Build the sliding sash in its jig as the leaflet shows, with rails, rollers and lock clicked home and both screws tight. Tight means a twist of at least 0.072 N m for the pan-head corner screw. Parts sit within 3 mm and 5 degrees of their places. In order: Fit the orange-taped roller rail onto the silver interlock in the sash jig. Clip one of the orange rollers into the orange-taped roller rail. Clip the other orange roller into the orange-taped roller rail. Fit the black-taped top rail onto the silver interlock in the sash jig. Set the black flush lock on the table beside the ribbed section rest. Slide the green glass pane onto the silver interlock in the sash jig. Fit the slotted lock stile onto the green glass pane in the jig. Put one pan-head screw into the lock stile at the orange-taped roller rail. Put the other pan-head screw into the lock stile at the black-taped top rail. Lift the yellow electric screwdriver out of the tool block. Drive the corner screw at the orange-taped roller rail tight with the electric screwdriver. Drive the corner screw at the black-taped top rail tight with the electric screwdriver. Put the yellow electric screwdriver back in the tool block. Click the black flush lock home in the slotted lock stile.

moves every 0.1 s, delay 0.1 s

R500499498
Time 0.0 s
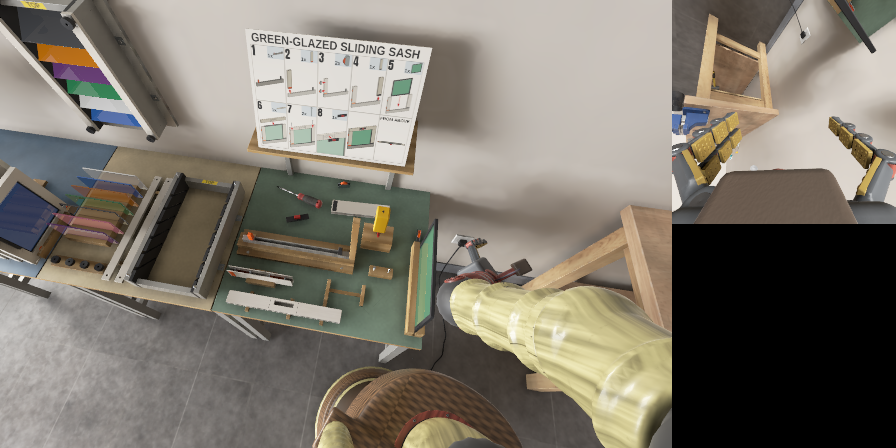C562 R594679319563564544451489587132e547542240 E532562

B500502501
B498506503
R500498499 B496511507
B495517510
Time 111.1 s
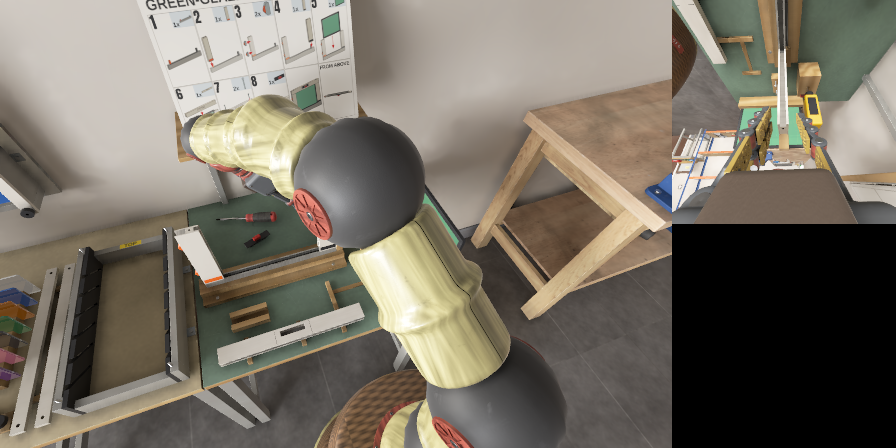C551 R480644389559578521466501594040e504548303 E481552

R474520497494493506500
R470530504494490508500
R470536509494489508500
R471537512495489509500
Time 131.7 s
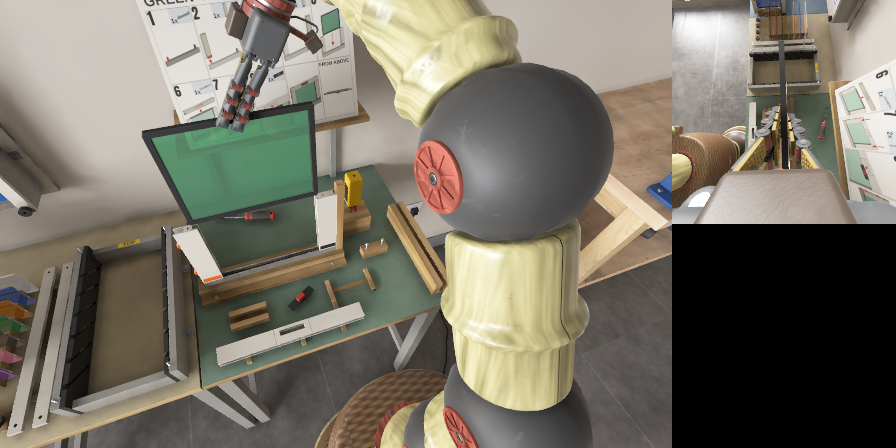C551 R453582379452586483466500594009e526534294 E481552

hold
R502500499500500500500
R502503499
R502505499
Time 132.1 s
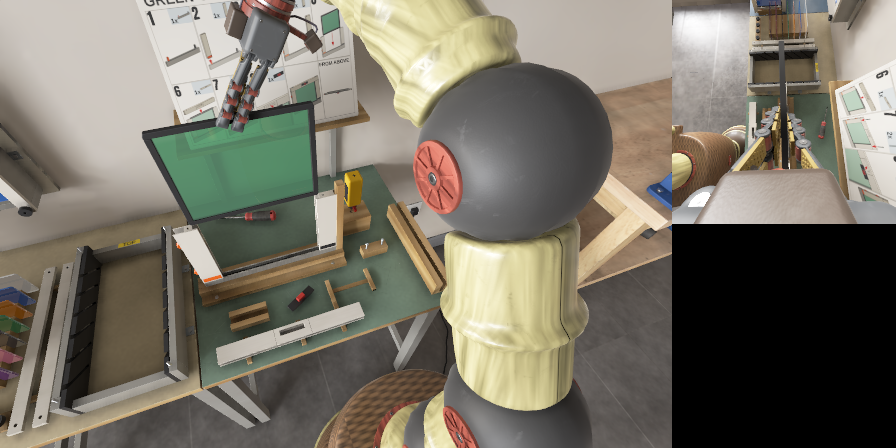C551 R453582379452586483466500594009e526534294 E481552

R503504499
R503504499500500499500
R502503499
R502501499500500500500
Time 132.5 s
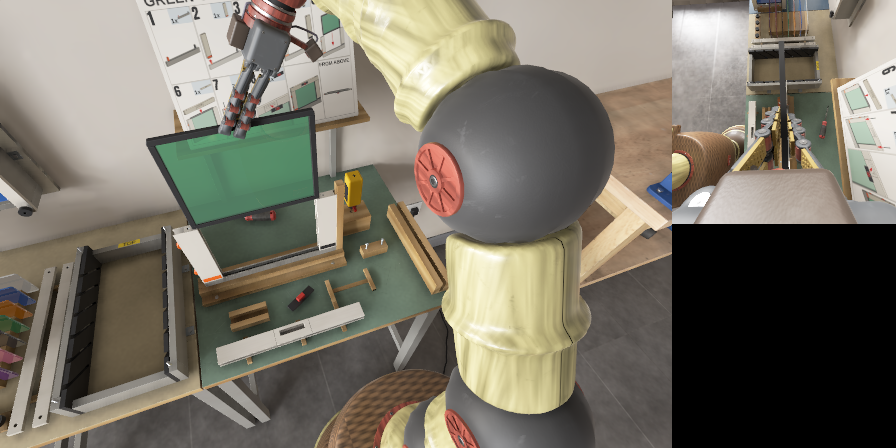C551 R453585379453587483466500594009e526534293 E481552

hold
hold
hold
R502504498
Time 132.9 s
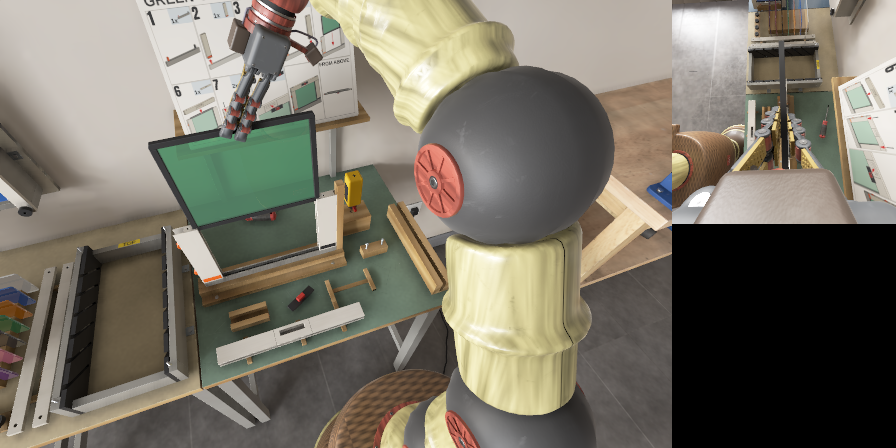C551 R453587379453587483466500594009e527534293 E481552

R502513498501500500500
R502519498
R503521498
R503527499
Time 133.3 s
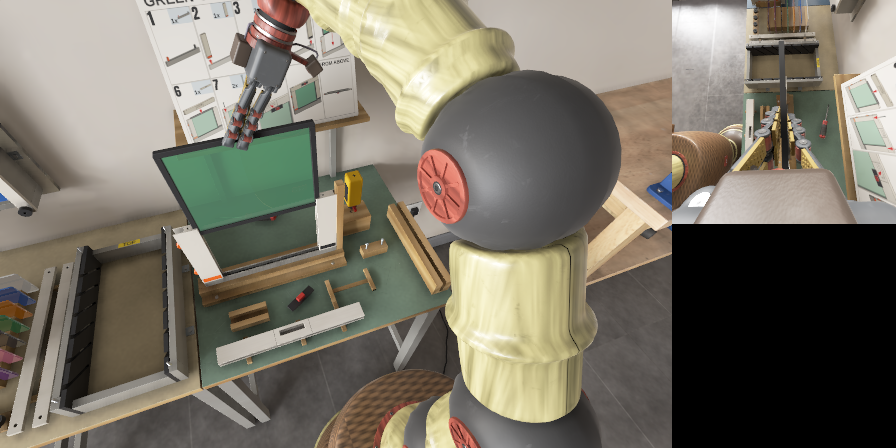C551 R453593379453587484466499594009e527534292 E481552

R503531500
R502534499
R502534499
R502534499
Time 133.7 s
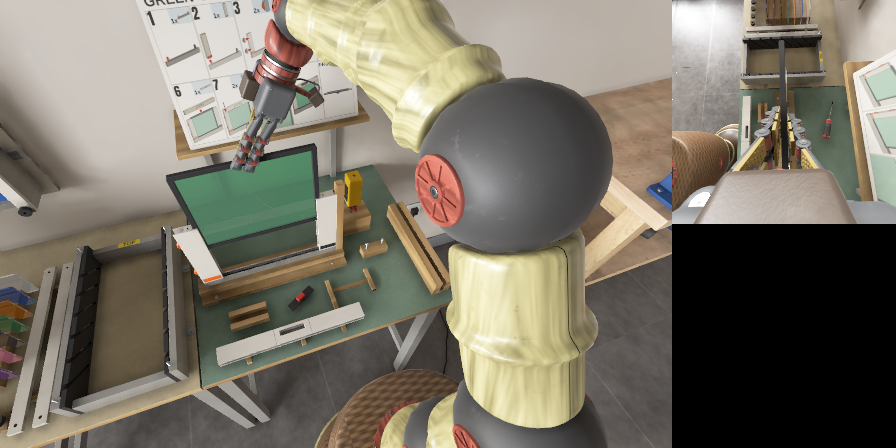C551 R453607379453587484466499594009e527536293 E481552

R502534499
R502534499
R503533499
R503531499
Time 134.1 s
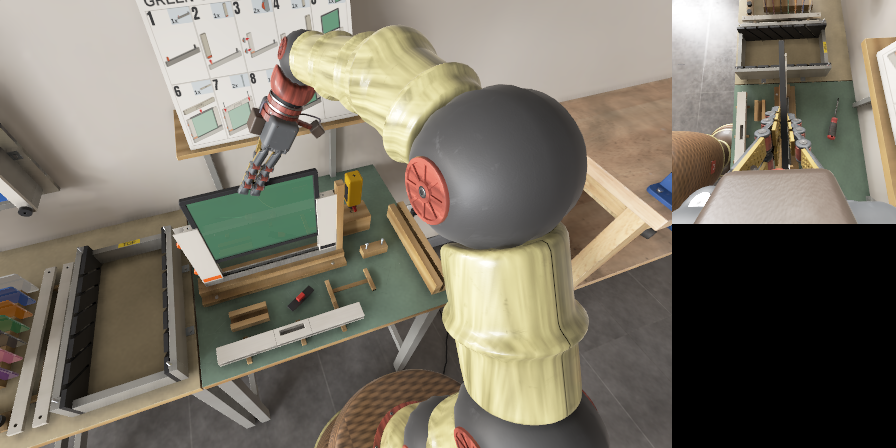C551 R453624379453587484466499594009e526538295 E481552

R503528499
R502520499
R502513499
R502508499
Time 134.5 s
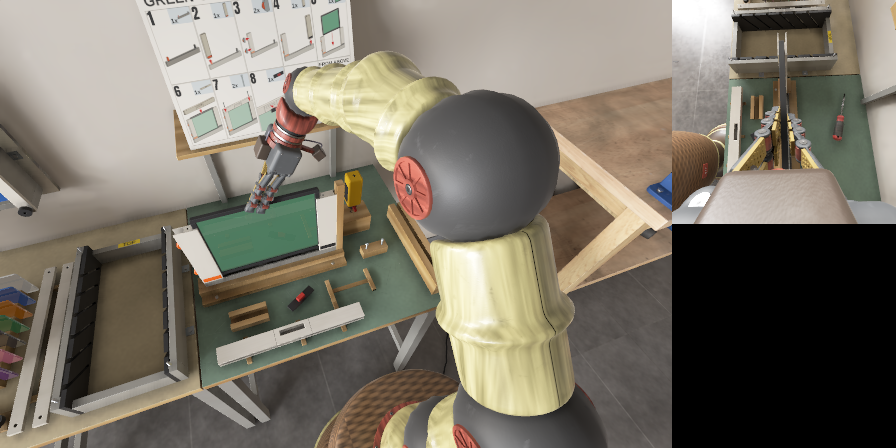C551 R453638379453587484466499594009e524541298 E481552

R502507499
R502503499
hold
hold
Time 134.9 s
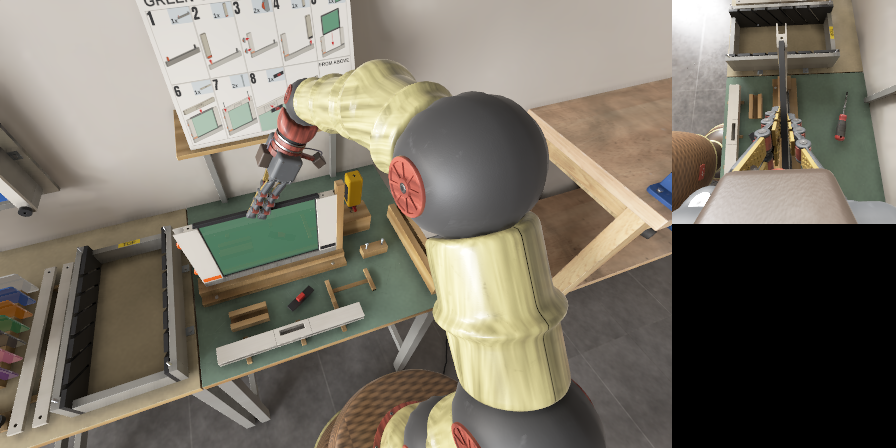C551 R453642379453587484466499594009e524542299 E481552

R502499499500500500521
hold
hold
hold
hold
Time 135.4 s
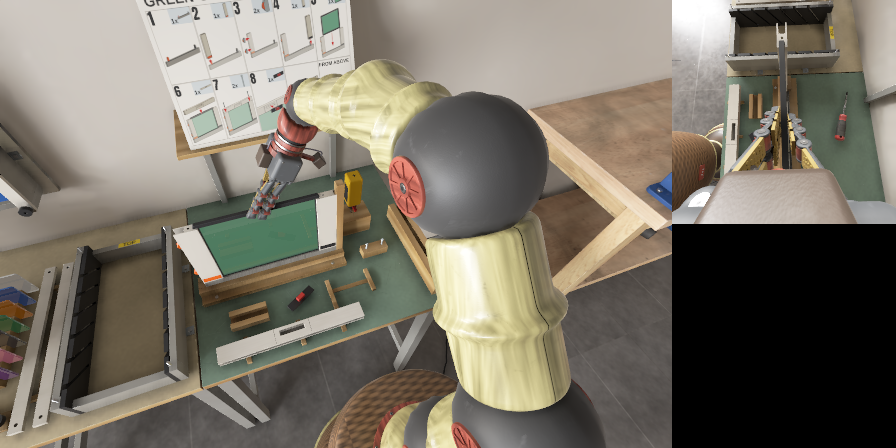C551 R453642379453587484466499594013e524542300 E481552

hold
hold
hold
R504493500
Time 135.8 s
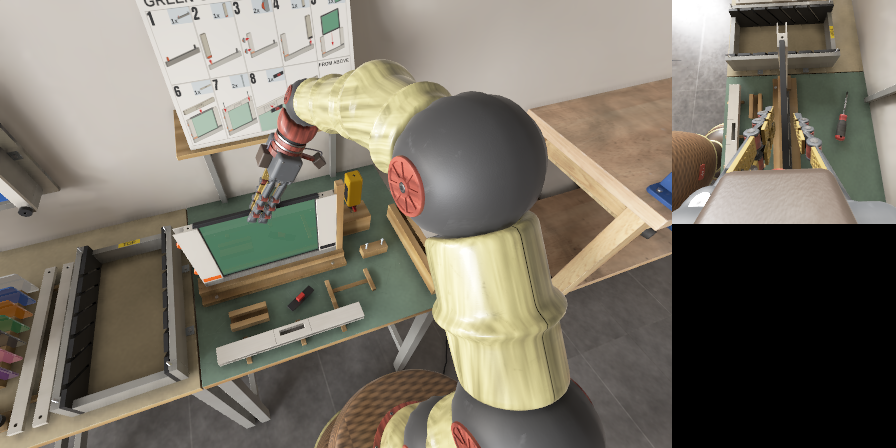C551 R453642379453587484466499594030e524542300 E481552

R509484502
R512477503501500500500
R511477503502500500500
R507480499504500499500
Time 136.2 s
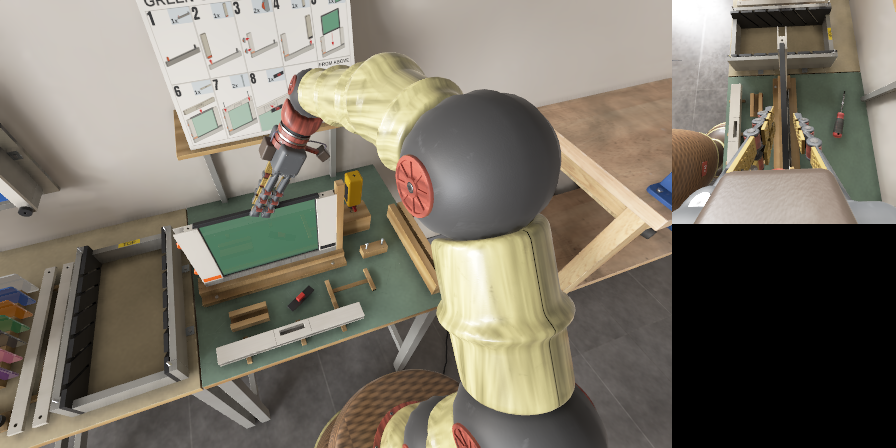C551 R456637380453587485466498594030e525540298 E481552

R503485494506500497500
R504489482506500496528
R508491468504499496500
R513496458502499495500
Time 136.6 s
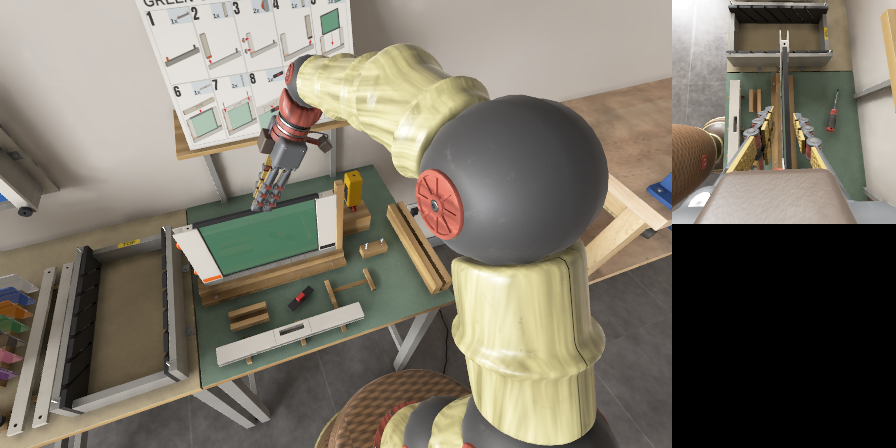C551 R458631377456590491466492594030e528537290 E481552

R515504456501499494500
R513517459500500493500
R511530465500500492500
R509539470500500492500
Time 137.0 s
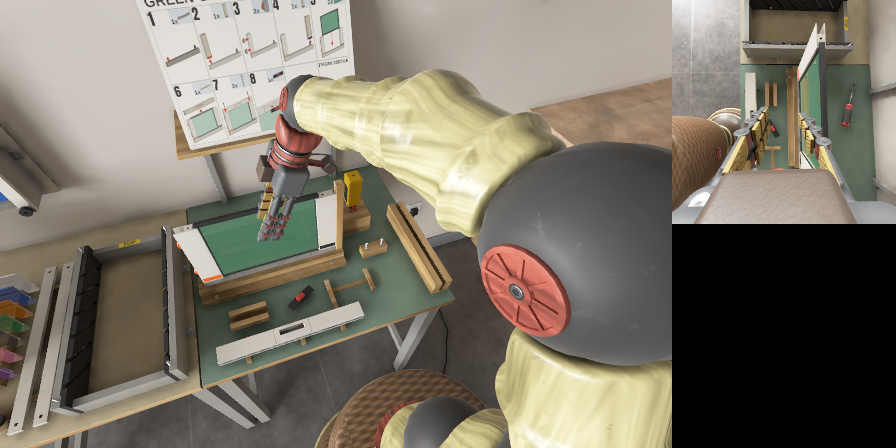C551 R462633360464593494465493593052e533534276 E481552

R508543475501500492500
R508546477501500491500
R507547479501501492500
R506547481501501492500
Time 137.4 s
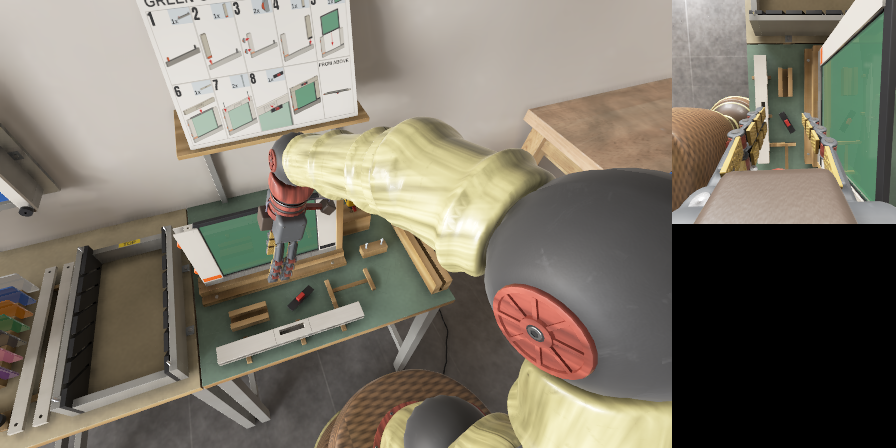C551 R465652348476597495464496593058e532536274 E481552

R506547482502501492500
R506547482502501493500
R507548481501500493500
R506546482501500493500
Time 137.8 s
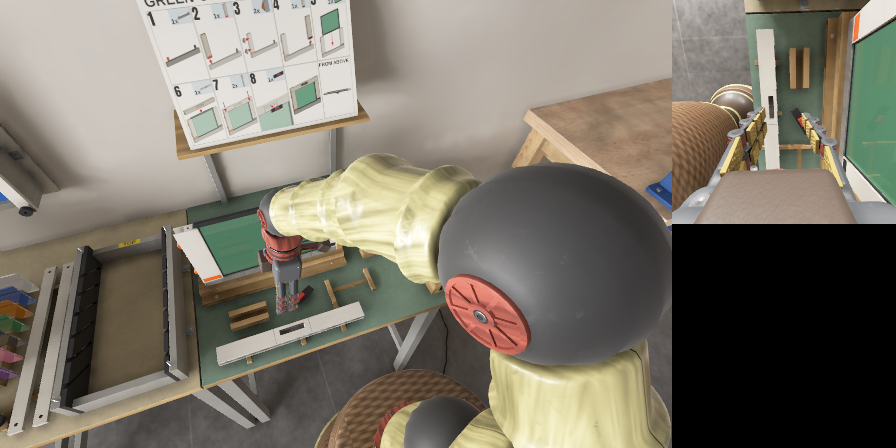C551 R467674340488599497466498594058e527539278 E481552

R506545482501501494500
R506537485501501495500
R505526489501500497500
R503514493501500498500
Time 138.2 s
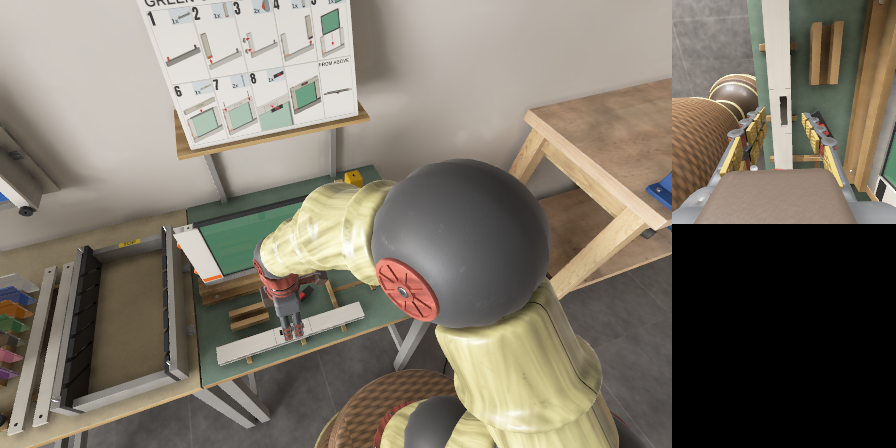C551 R470694333498600499466501594058e518545285 E481552

hold
hold
hold
hold
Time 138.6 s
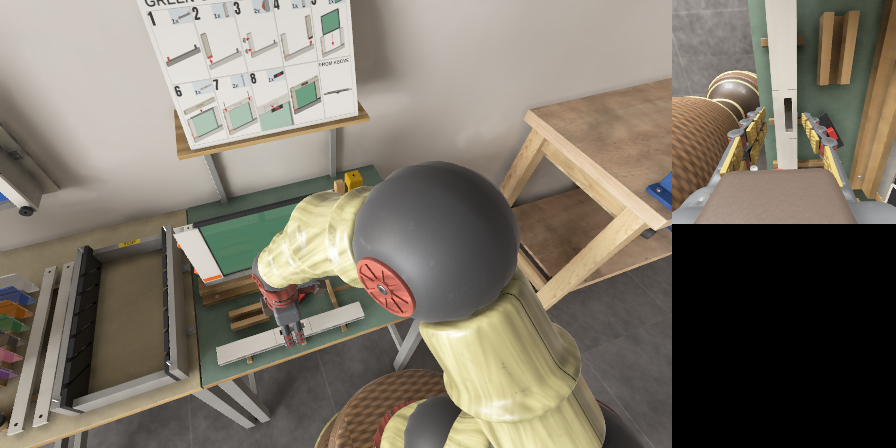C551 R470698331500600499467500594058e516546286 E481552

hold
hold
R500499500
hold
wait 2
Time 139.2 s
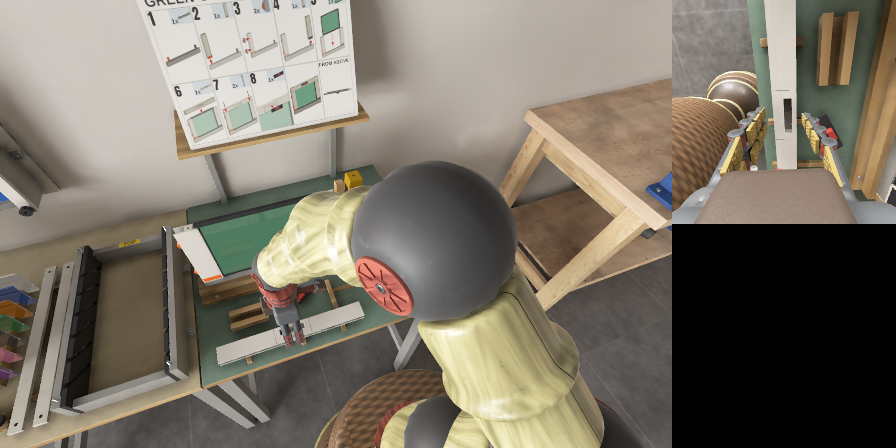C551 R470698331500600499467501594058e516546287 E481552

R502502500
R501506500
R501508500501499501500
R501507500
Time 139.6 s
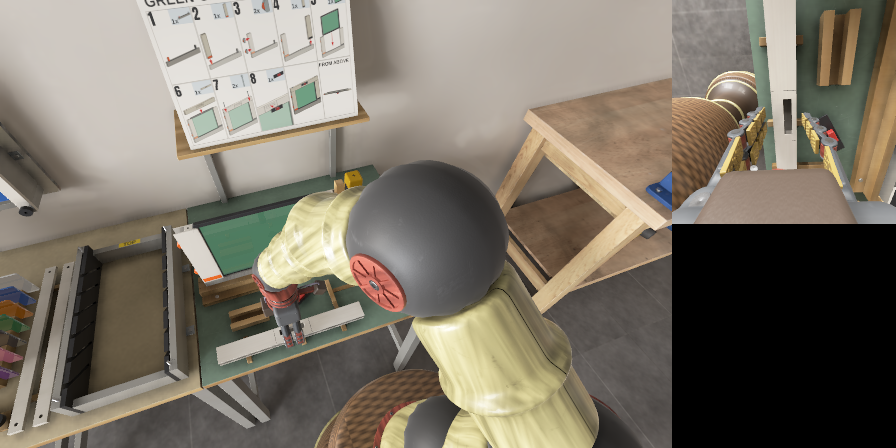C551 R470700332499600499466500594058e515547288 E481552

hold
R501500500
R501499500500500500460
R501499499500500500460
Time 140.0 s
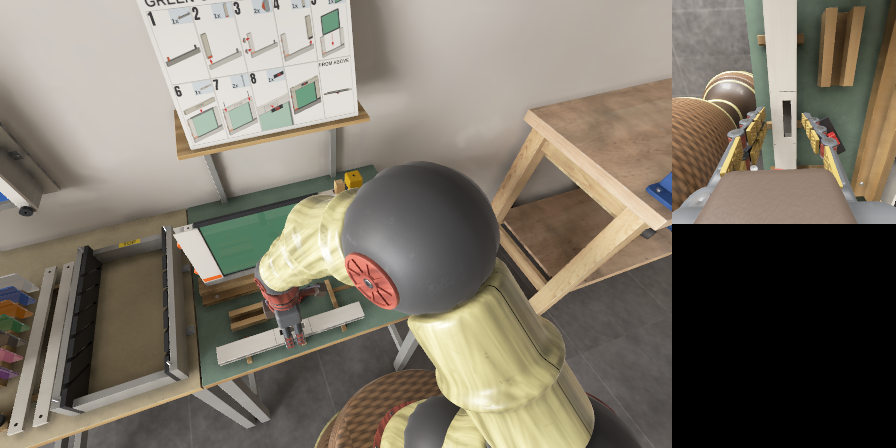C551 R470702332499600500466500594058e514548289 E481552

R501498499500500500460
hold
R501498500501500500460
R501498500501500500460
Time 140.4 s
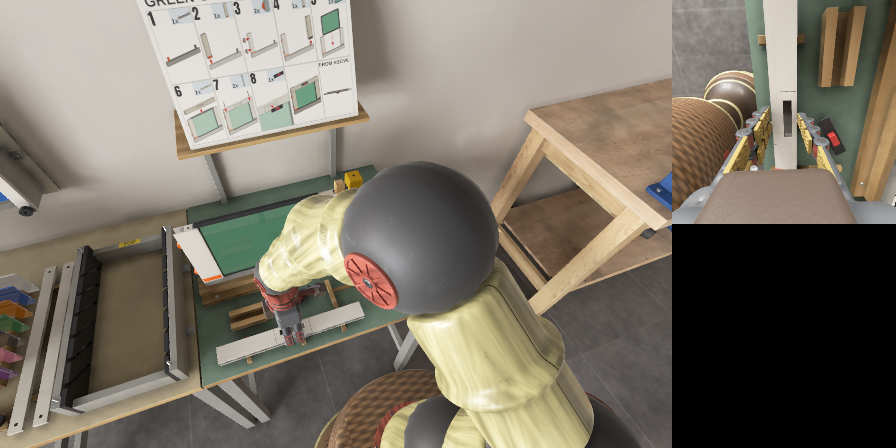C551 R470702332499600500466500594041e514548289 E481552

R501498499500500500490
R501499499500500500490
R501498500500500500490
hold
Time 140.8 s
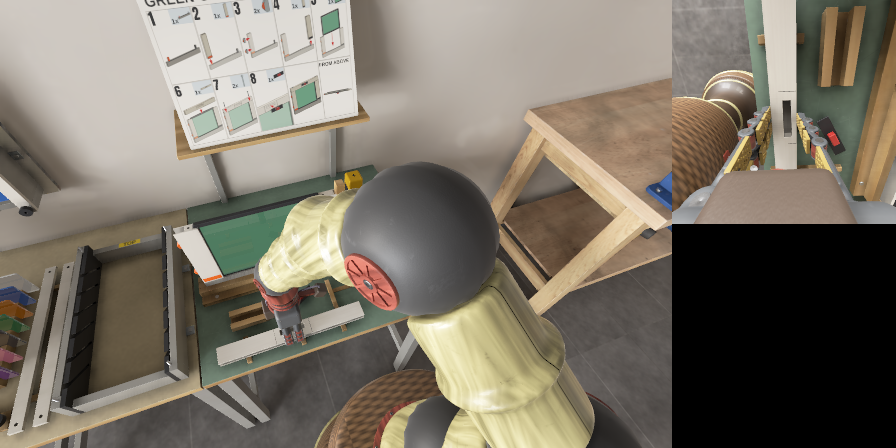C551 R470702332499600501466499594040e514548288 E481552

R501497500
R501489500
R501481500501500501500
R499479505503500503500
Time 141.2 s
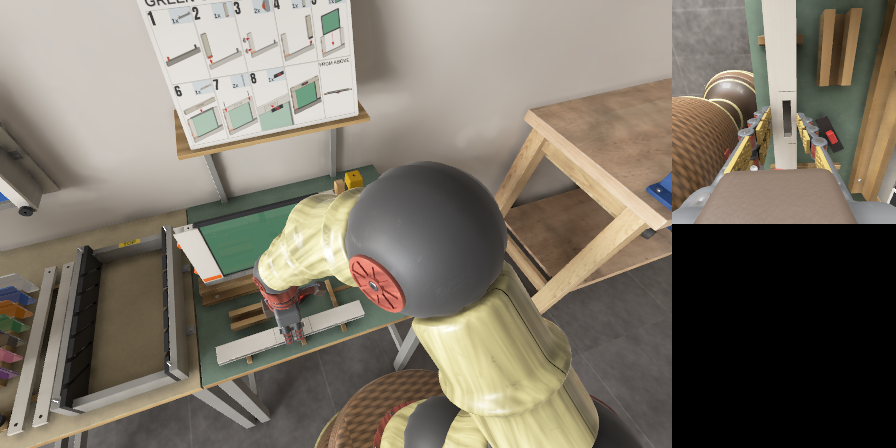C551 R470700332499600501466499594040e515547287 E481552

R498482510506499506500
R496484515509498508500
R494485518511498510500
R493487518511498511500
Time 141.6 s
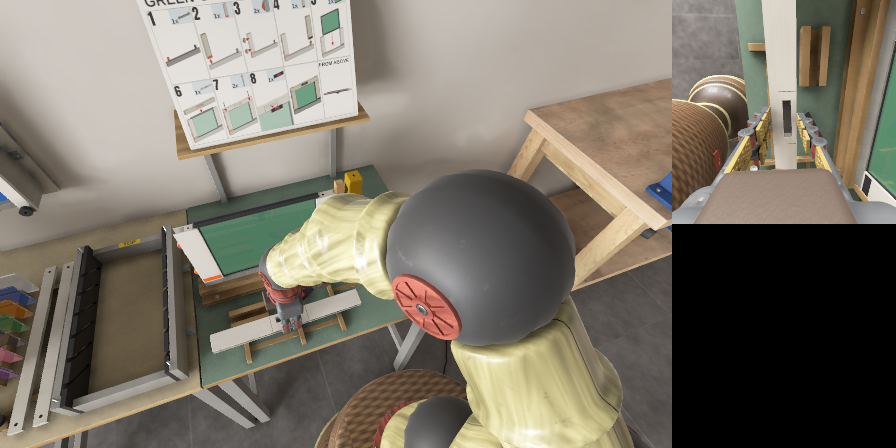C551 R468692337489599511465486592040e521544282 E481552

R493488518512498511500
R493487517513499510500
R494485516513499509500
R494484515513499509500
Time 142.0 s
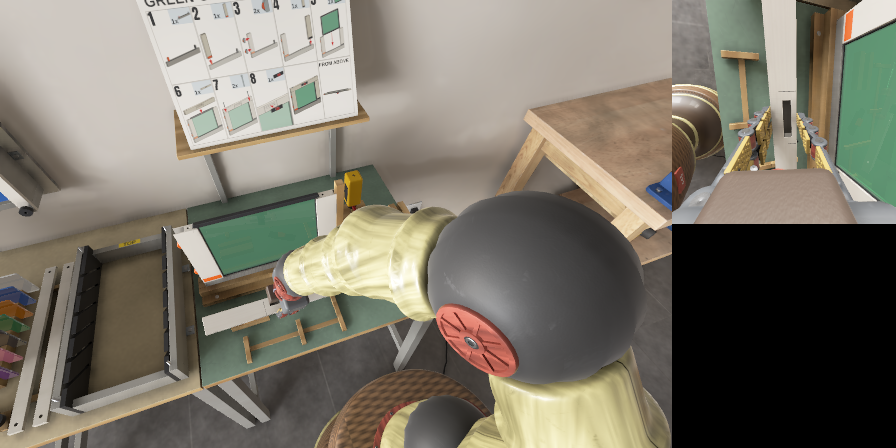C551 R464688345474592528466464587040e527543277 E481552

R494484514513500508500
R495486511511501506500
R497488507509501504500
R498488507509501504500
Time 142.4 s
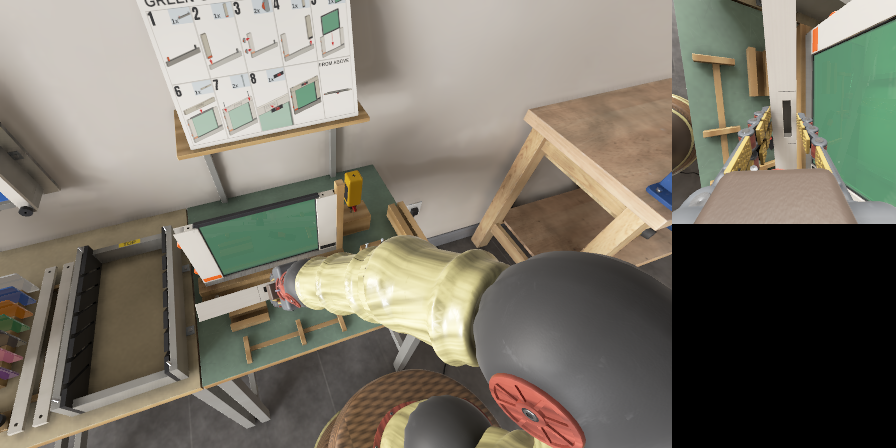C551 R462682350465584542470448580040e534548269 E481552

R497488507508501504500
R497488507508501503500
R497488507509502503500
R498487505509502503500e516524485
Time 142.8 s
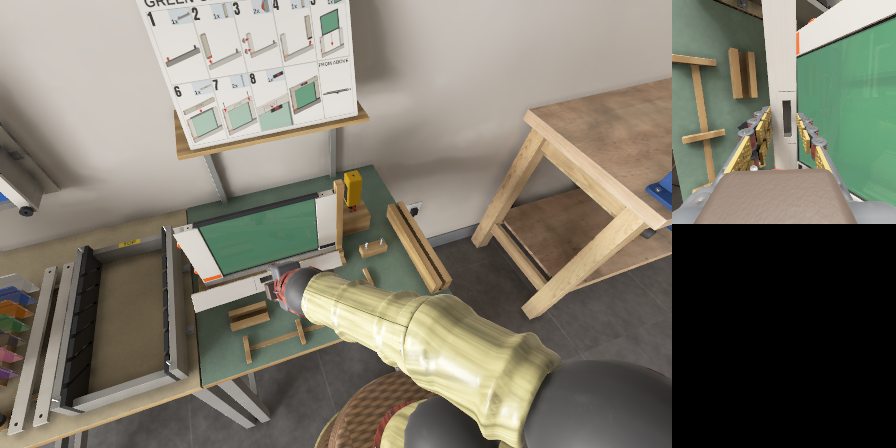C551 R460678354462576553474437573040e545563257 E481552

R499486504509502503500
R498486504508502503500e508505496
R498486504509502502500e505501499
R498484504509502502500e504498500
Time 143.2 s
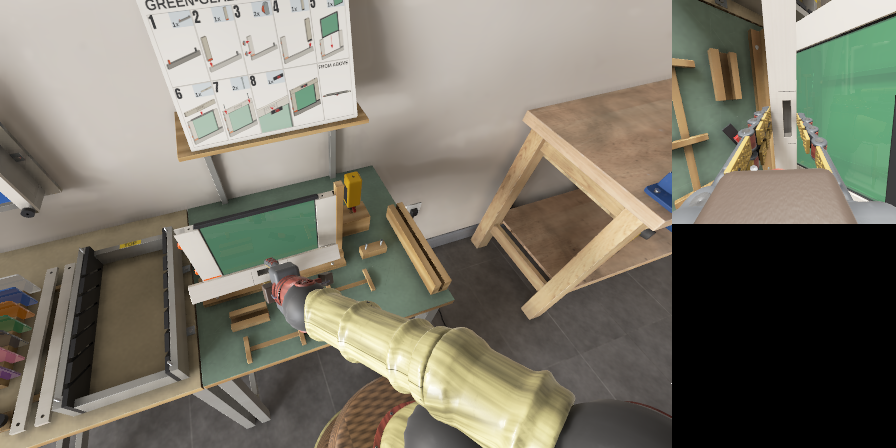C551 R458674356461567563479427565040e551573253 E481552

R498481503511504503500
R499476503514505504500
R498473503516504503500
R498472503516504503500
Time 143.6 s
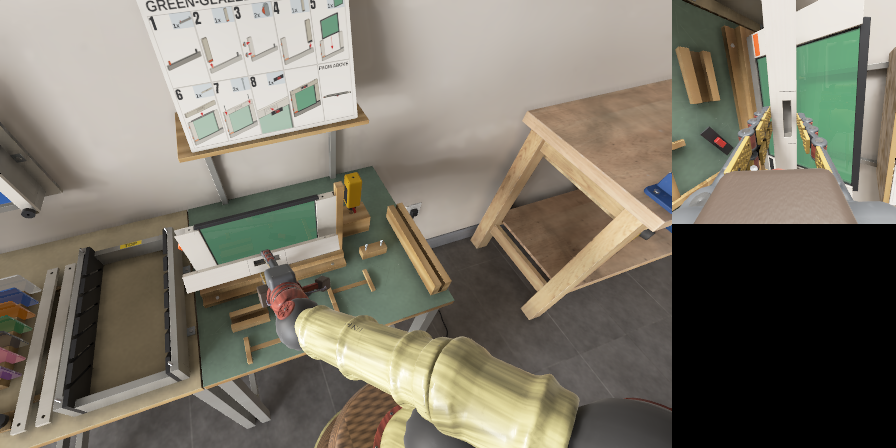C551 R457666357463553576486415552040e553572253 E481552

R498471503515505503500
R498470503515504502500
R499469503516504502500
R500468503516504502500
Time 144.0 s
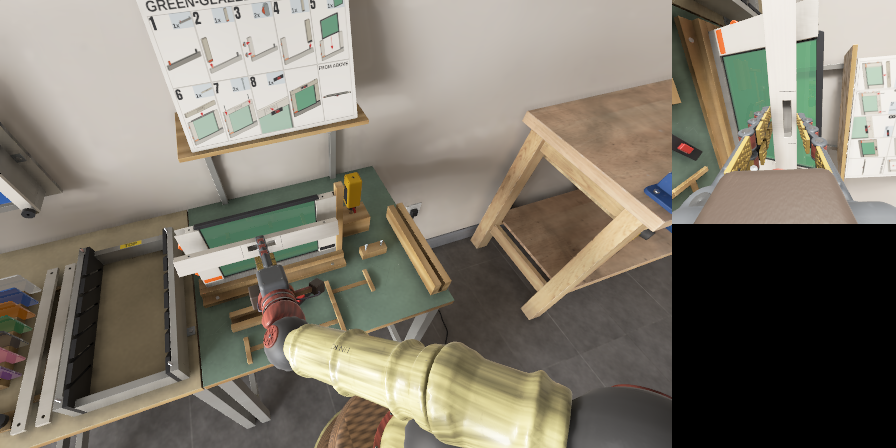C551 R456654359467533588491406532040e554572255 E481552

R500466505516503502500
R500464506516502502500
R499465508515501502500
R499468510512500501500
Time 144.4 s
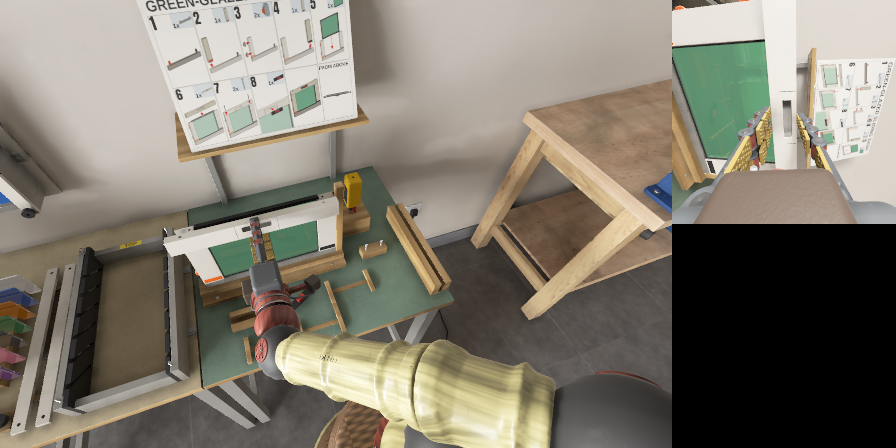C551 R455640361470510595495401509040e552572257 E481552

R499481513508499501500
R499494516504499501500
R499503517502500500500
R499505515
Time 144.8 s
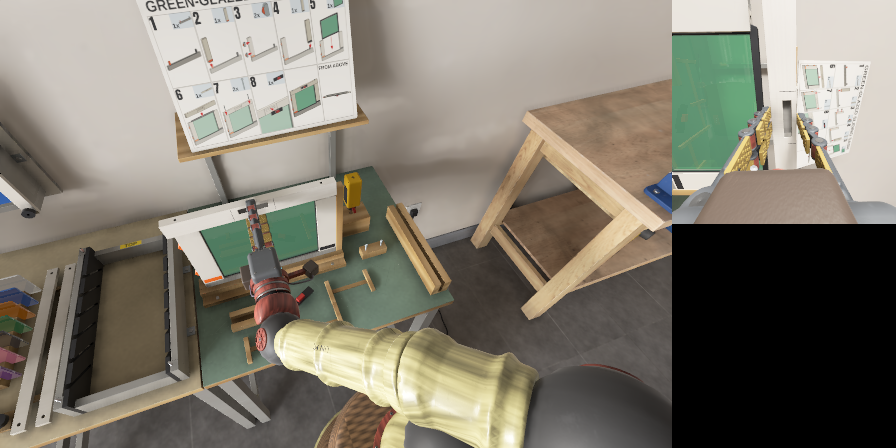C551 R454634368469500595496400499040e548571258 E481552

R501503508
R502499502
hold
hold
